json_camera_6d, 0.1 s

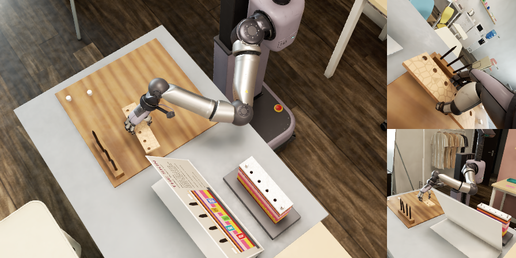R -190 -5 1640, 2 44 90, -87 45 -20, 49, tips 13 9 104, 18 71 105, 3 71 105, -11 71 102. Base. Camera 1576, -2 -45 -90
{"arm": {"position": [-0.190, -0.005, 1.640], "rotation": [0.495, 0.774, -0.395, -0.868, 0.453, -0.201], "gripper": 0.049, "thumb": [0.013, 0.009, 0.104], "index": [0.018, 0.071, 0.105], "middle": [0.003, 0.071, 0.105], "ring": [-0.011, 0.071, 0.102]}, "base": [0.000, 0.000, 0.000]}

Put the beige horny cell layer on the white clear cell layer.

{"arm": {"position": [-0.167, -0.030, 1.582], "rotation": [0.496, 0.773, -0.396, -0.868, 0.455, -0.200], "gripper": 0.034, "thumb": [0.014, 0.038, 0.099], "index": [0.018, 0.055, 0.104], "middle": [0.003, 0.062, 0.103], "ring": [-0.010, 0.067, 0.101]}, "base": [0.000, 0.000, 0.000]}
